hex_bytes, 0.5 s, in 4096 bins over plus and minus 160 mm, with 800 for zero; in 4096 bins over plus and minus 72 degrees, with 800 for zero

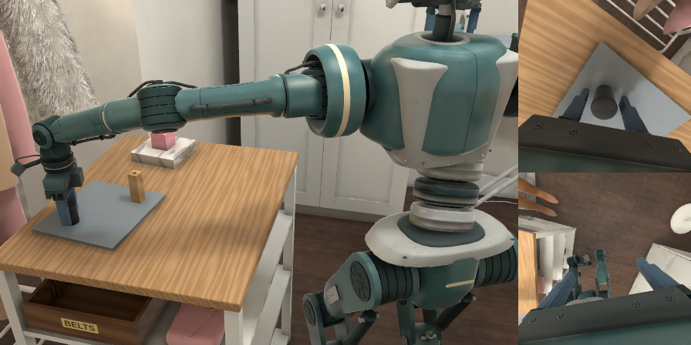R 498 348 1346, 0 100 0, 97 0 24, 110. L -446 668 997, 0 100 0, -8 0 100, 56. Base. Camera 700, 0 49 87, 100 0 0

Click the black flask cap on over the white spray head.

800800800800800800000800800800800800800C22800800800
